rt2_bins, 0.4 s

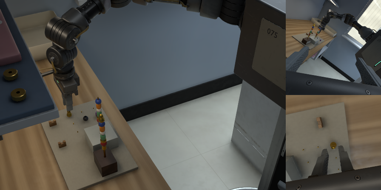R 571 -494 66, 4 0 -100, -8 -100 0, 24. L 352 246 335, 12 -99 -12, -93 -15 34, 110. Camera 915 523 972, -41 -65 -64, -84 54 0

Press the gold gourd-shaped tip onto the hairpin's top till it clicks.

0 129 128 109 128 128 128 199 128 128 128 128 128 128 0
